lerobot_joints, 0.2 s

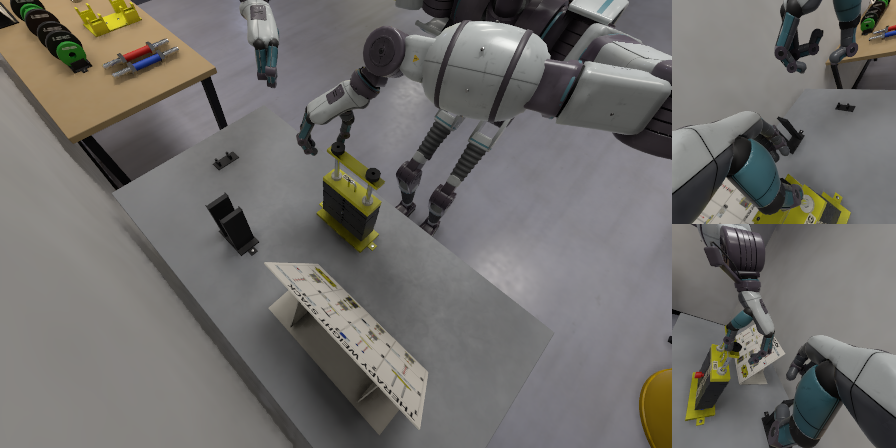R joints 109 72 -64 110 107 -54 -16, 699 -278 390, 20 24 -95, 60 74 31, 27, tips 24 26 134, 25 91 135, 9 55 93. L joints 139 28 -103 110 77 -59 58, 693 -92 322, 0 1 -100, -86 51 1, 53, tips 29 -23 153, 34 -96 155, 9 -96 154. Torso joints 437. Base. Camera 1088 297 881, -38 -33 -87, -70 72 3
{"right_j1.pos": 108.8, "right_j2.pos": 72.1, "right_j3.pos": -64.0, "right_j4.pos": 109.8, "right_j5.pos": 106.9, "right_j6.pos": -54.2, "right_j7.pos": -15.8, "right_grip.pos": 22, "right_thumb_x.pos": 24.0, "right_thumb_y.pos": 25.6, "right_thumb_z.pos": 133.5, "right_index_x.pos": 24.7, "right_index_y.pos": 90.8, "right_index_z.pos": 135.0, "right_middle_x.pos": 8.8, "right_middle_y.pos": 54.6, "right_middle_z.pos": 92.7, "left_j1.pos": 139.5, "left_j2.pos": 28.2, "left_j3.pos": -103.0, "left_j4.pos": 109.6, "left_j5.pos": 76.9, "left_j6.pos": -58.9, "left_j7.pos": 57.7, "left_grip.pos": 45, "left_thumb_x.pos": 29.0, "left_thumb_y.pos": -22.6, "left_thumb_z.pos": 153.1, "left_index_x.pos": 33.5, "left_index_y.pos": -96.2, "left_index_z.pos": 154.5, "left_middle_x.pos": 8.5, "left_middle_y.pos": -95.9, "left_middle_z.pos": 154.4, "t1.pos": 437.4, "forward.pos": 0.0, "left.pos": 0.0, "turn_left.pos": 0.0}

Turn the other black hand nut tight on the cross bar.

{"right_j1.pos": 108.8, "right_j2.pos": 72.2, "right_j3.pos": -64.0, "right_j4.pos": 109.8, "right_j5.pos": 107.0, "right_j6.pos": -54.2, "right_j7.pos": -16.0, "right_grip.pos": 23, "right_thumb_x.pos": 24.1, "right_thumb_y.pos": 25.5, "right_thumb_z.pos": 133.7, "right_index_x.pos": 25.0, "right_index_y.pos": 91.1, "right_index_z.pos": 135.4, "right_middle_x.pos": 8.9, "right_middle_y.pos": 54.5, "right_middle_z.pos": 92.3, "left_j1.pos": 139.5, "left_j2.pos": 30.6, "left_j3.pos": -102.9, "left_j4.pos": 111.6, "left_j5.pos": 76.9, "left_j6.pos": -59.3, "left_j7.pos": 57.2, "left_grip.pos": 50, "left_thumb_x.pos": 25.0, "left_thumb_y.pos": -16.6, "left_thumb_z.pos": 153.1, "left_index_x.pos": 33.8, "left_index_y.pos": -95.8, "left_index_z.pos": 154.5, "left_middle_x.pos": 8.5, "left_middle_y.pos": -95.9, "left_middle_z.pos": 154.4, "t1.pos": 437.4, "forward.pos": 0.1, "left.pos": 0.5, "turn_left.pos": 0.1}
